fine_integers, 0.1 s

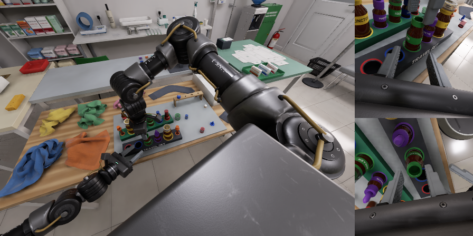R 464 -97 120, 0 0 -100, -89 45 0, 39. L 431 -23 77, 37 -88 -31, -92 -38 0, 48. Base. Head -36 51. Camera 113 -45 635, 51 -37 -78, -59 -81 0
46352,-9693,11996,-16436,26730,16,3876,43064,-2311,7675,17625,-11743,12815,4774,0,0,0,-6269,8899

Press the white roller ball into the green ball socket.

46394,-11441,14821,-15557,27264,10,3876,43013,-2337,7670,17622,-11746,12820,4774,4,0,-3,-6262,8900
